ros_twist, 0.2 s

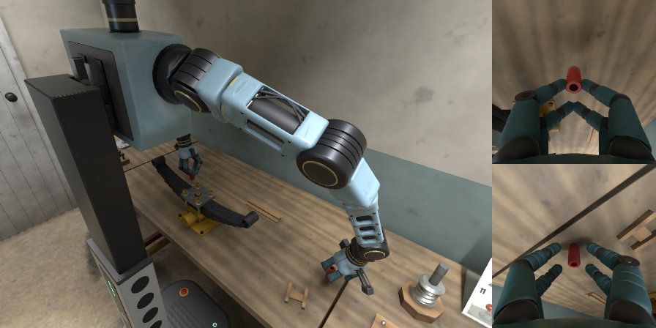R 304 -530 64, 16 25 -96, -82 57 1, 35, tips 19 -26 131, 19 26 131, -19 26 131, -19 -26 131. L 328 191 94, 4 -20 -98, 100 0 4, 17, tips 19 16 130, 19 -17 131, -19 -6 127, -19 5 127. Base. Camera -245 -627 740, 64 56 -52, 66 -75 2

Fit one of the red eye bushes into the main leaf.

right_twist: {linear: {x: 0.000, y: 0.000, z: 0.000}, angular: {x: 0.00, y: 0.00, z: 0.00}}
right_gripper: {position: 0.035}
right_thumb: {thumb_x: 0.000, thumb_y: 0.000, thumb_z: 0.000}
right_index: {index_x: 0.000, index_y: 0.000, index_z: 0.000}
right_middle: {middle_x: 0.000, middle_y: 0.000, middle_z: 0.000}
right_ring: {ring_x: 0.000, ring_y: 0.000, ring_z: 0.000}
left_twist: {linear: {x: -0.004, y: -0.035, z: 0.106}, angular: {x: -0.53, y: -0.41, z: -0.09}}
left_gripper: {position: 0.002}
left_thumb: {thumb_x: 0.000, thumb_y: 0.000, thumb_z: 0.000}
left_index: {index_x: 0.000, index_y: 0.000, index_z: 0.000}
left_middle: {middle_x: 0.000, middle_y: 0.000, middle_z: 0.000}
left_ring: {ring_x: 0.000, ring_y: 0.000, ring_z: 0.000}
cmd_vel: {linear: {x: 0.000, y: 0.000}, angular: {z: 0.00}}
